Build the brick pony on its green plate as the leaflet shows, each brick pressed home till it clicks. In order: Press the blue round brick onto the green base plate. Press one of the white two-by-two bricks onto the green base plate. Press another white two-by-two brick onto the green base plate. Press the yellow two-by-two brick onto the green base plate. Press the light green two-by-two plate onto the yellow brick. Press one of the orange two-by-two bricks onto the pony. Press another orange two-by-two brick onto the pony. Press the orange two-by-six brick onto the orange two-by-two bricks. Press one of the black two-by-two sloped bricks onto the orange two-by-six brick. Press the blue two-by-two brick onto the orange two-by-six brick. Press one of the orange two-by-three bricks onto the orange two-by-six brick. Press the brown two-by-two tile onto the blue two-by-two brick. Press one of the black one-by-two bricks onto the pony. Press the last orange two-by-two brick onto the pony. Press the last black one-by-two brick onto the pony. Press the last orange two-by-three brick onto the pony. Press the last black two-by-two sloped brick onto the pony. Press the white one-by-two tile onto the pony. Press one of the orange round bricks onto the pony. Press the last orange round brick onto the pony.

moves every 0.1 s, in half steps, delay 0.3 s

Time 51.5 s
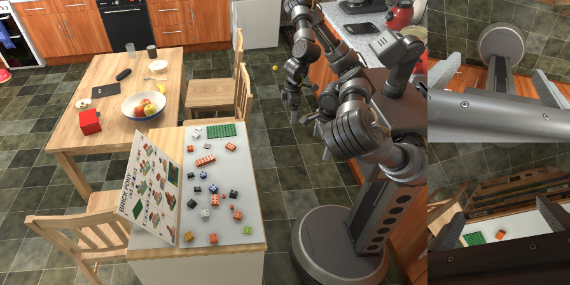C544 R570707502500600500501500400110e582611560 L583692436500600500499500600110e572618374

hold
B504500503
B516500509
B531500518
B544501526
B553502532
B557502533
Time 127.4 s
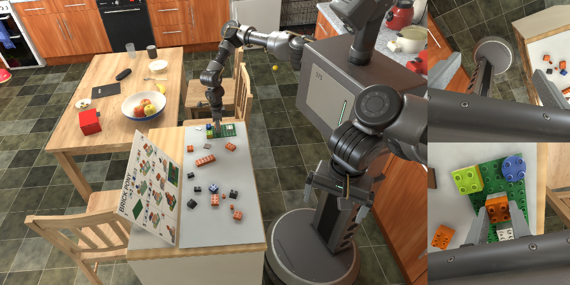C544 R488758548499600500493500600031e515648585 L561656349500600500415500552110e612584314

R501510502
R501504502499500498511
R501502502
R500502500500500500500
hold
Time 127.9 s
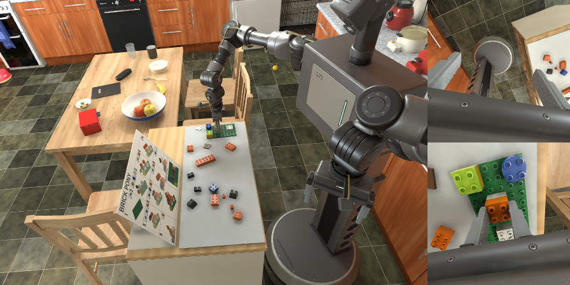C544 R488758548499600501493499600031e515648585 L561656349500600500415500552110e612584314

hold
hold
hold
hold
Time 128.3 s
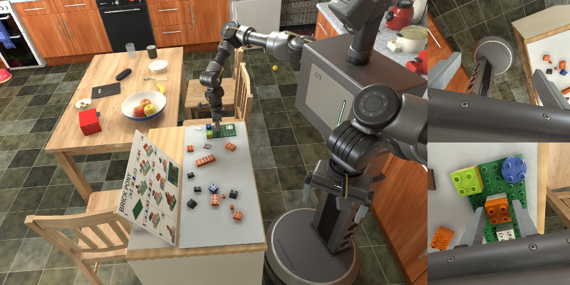C544 R488759548499600501493499600042e515649585 L560656349500600500415500552110e612584314

R501480502
R499460498499500498500
R488454487e497478500
R474464475e481482484
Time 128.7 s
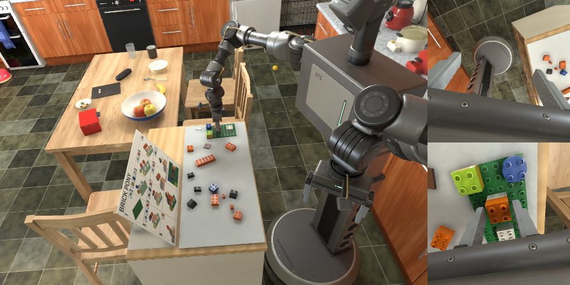C544 R488758548499600501493499600042e515648585 L560656349500600500415500552110e612584314

R450480457500498500500e454488459
R430494440e441500442
R418502431500498500500e433502428
R420508430500498500500
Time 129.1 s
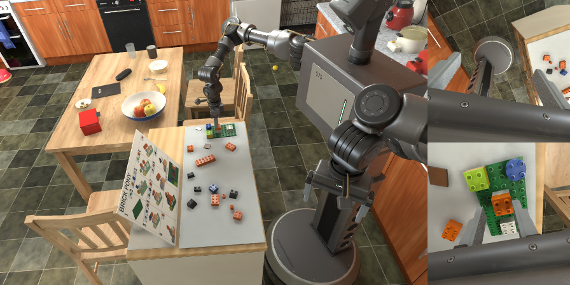C544 R485750545500600500493500600042e515645585 L561656349500600500415500552110e612584314

R418510431501496502500
R422510433
R430516440500498500500
R442522449500498500500
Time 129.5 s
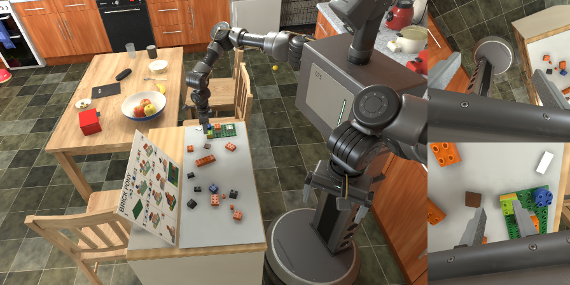C544 R470751532500600500492500600042e502645571 L560657349501600500415500552110e612584314

R455526464
R472530476
R486524488
R496516495
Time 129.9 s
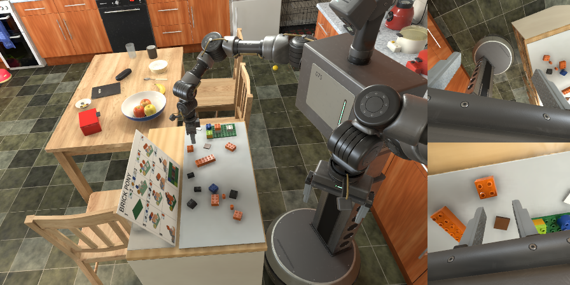C544 R457753521500600500490500599042e492649554 L560656349500600500415500552110e612584314

hold
hold
R498500501
hold
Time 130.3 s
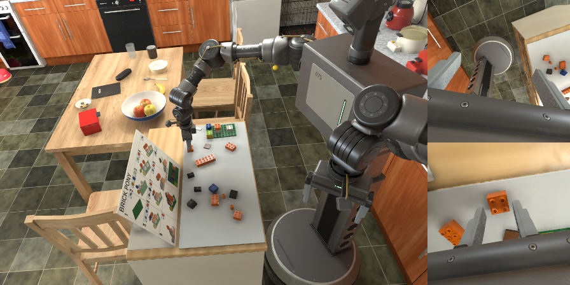C544 R451759516500600500490500599042e490653547 L560656349500600500415500552110e612584314

R500500500
R502504499
R502514499
R500522500
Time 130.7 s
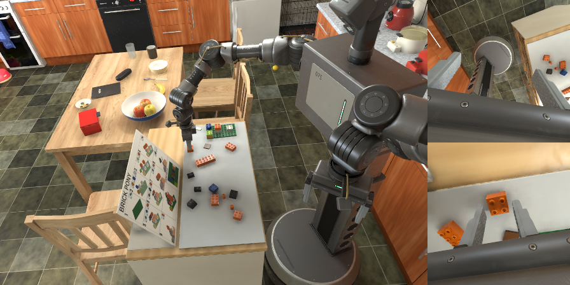C544 R451759517500600500490500599042e490653547 L560656349500600500415500552110e612584314

R500524500
R500520500
R500514500
R500508500
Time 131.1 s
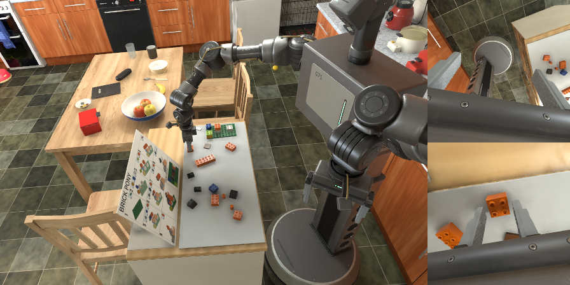C544 R451761516500600500490500599042e490655547 L560656349500600500415500552110e612584314

hold
hold
R500500500500500500460
hold
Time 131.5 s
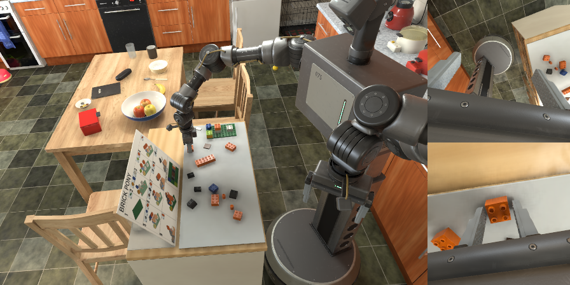C544 R451765516500600500489500599042e490657545 L560656349500600500415500552110e612584314

hold
hold
hold
hold
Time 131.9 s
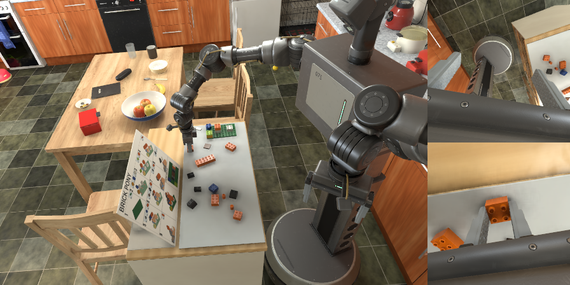C544 R451765516500600500489500599031e490657545 L560656349500600500415500552110e612584314

R504480502
R513462508
R537452522
R560456537500502500500
R580464550e538466584
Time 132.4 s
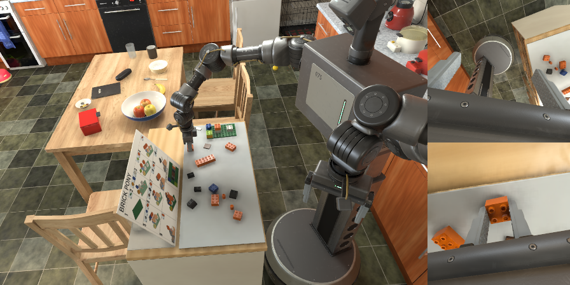C544 R452762516500600500490500599031e490656546 L560656349500600500415500552110e612584314

R588472557
R592476559499502498500
R593478558
R593478558
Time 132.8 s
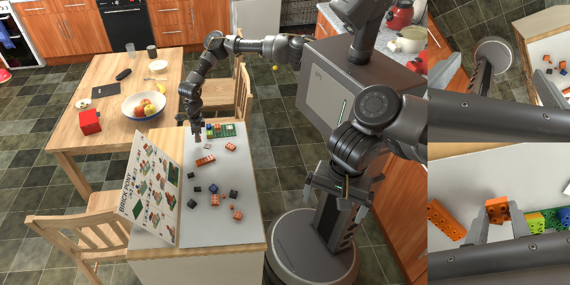C544 R465754525499600500490500600031e496649560 L560656349500600500415500552110e612584314

R593480558
R592484556502502499500
R587490552
R574504545
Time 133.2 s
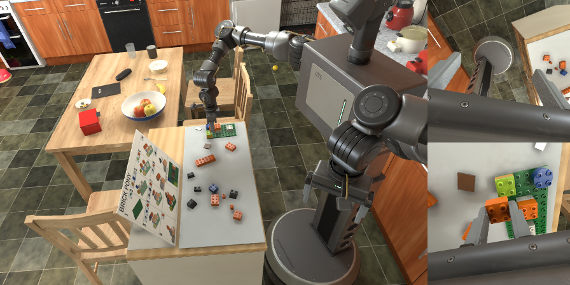C544 R484749537499600500491500600031e508645578 L560656349500600500415500552110e612584314

R556520535499502498500
R534534522
R516540511
R504532502e488506491
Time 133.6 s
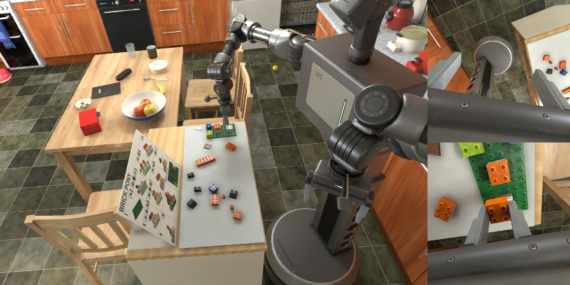C544 R500748547500600500492500600031e523645591 L560656349500600500415500552110e612584314

R500520500
R500508500
hold
R500500500
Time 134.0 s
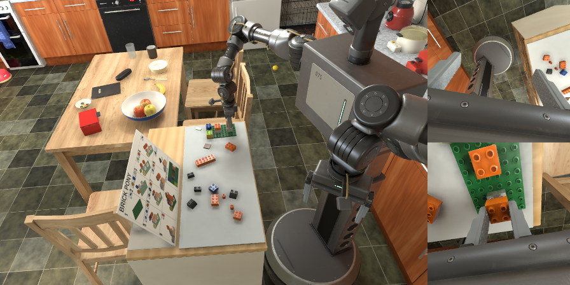C544 R504755549500600500493500600031e525647592 L560656349500600500415500552110e612584314

hold
hold
R499502498
R500506497
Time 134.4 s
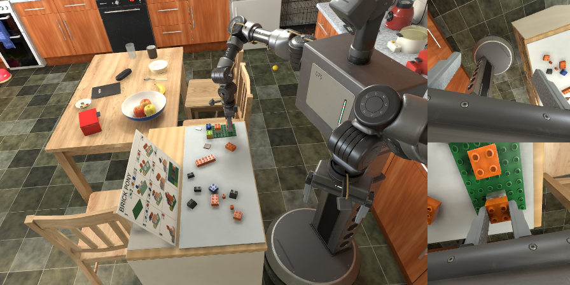C544 R504756549500600500493500600031e524647592 L560656349500600500415500552110e612584314

R500506497
R500506500
R500508500
R500512500
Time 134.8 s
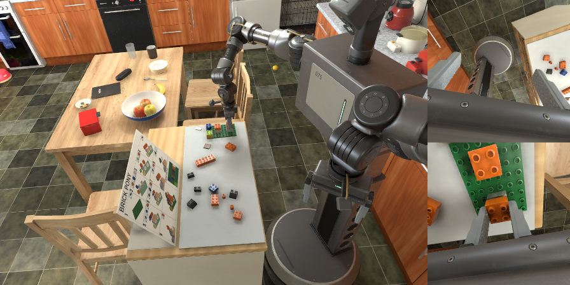C544 R504757549500600500493500600031e524647591 L560656349500600500415500552110e612584314

R500518500
R500522500e499514498
R500518500
hold
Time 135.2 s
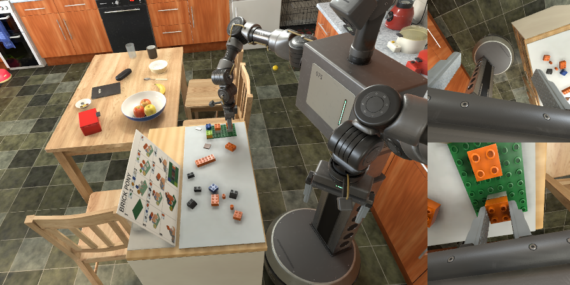C544 R504758549500600500493500600031e523648591 L561656349500600500415500552110e612584314

hold
R500510500
R500504500499498498511
R500502500
R500502500500500500500
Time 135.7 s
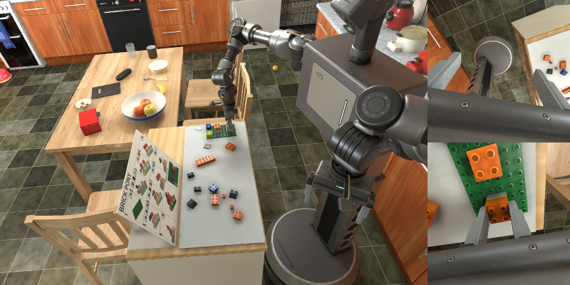C544 R504758549500600500493500600031e523649591 L561656349500600500415500552110e612584314

hold
hold
hold
hold
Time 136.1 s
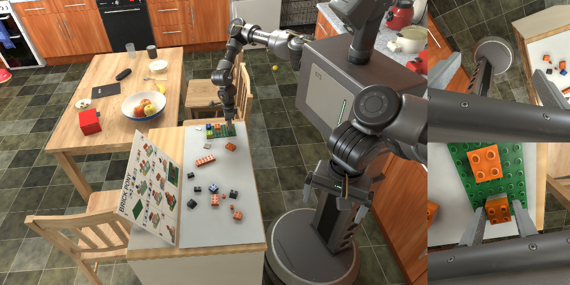C544 R503759549500600500493500600042e523649591 L560656349500600500415500552110e612584314

hold
R500478500
R499458498500498500500
R490452483500496500500
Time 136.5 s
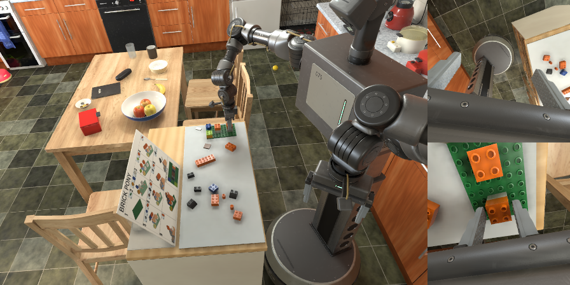C544 R503759549500600500493500600042e523649591 L560656349500600500415500552110e612584314

R481462464500492500500
R463478438500488500500
R449492416500486500500
R444502405500486500500
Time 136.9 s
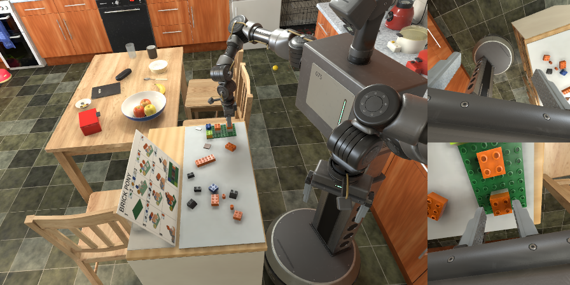C544 R502751547500600500491500600042e525647592 L560656349500600500415500552110e612584314

R441506402500484500500
R444508402500484500500e420504407
R444508402500484500500e428506404
R442508403500484500500e437508402
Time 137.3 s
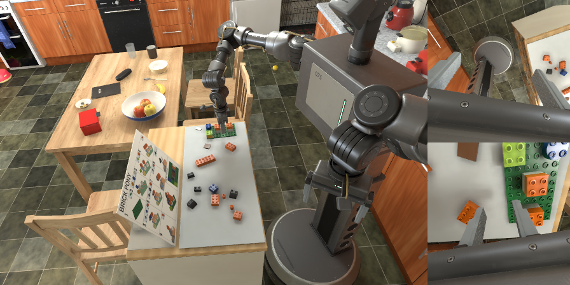C544 R492750530500600500481500598042e511648581 L560656349500600500415500552110e612584314

R445510406500484500500
R450512413500486500500
R456518425500488500500
R466526445498490501500
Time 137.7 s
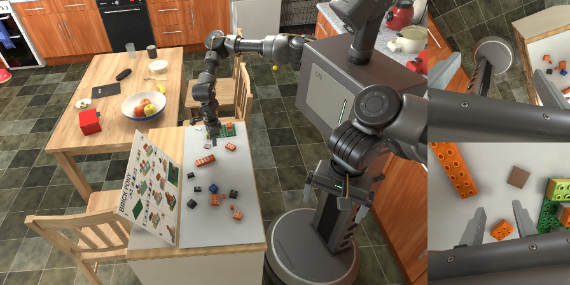C544 R482751512500600500471500596042e496649561 L560656349500600500415500552110e612584314

R478530464498492501500
R490524483
R497516492
R500508500501498502500
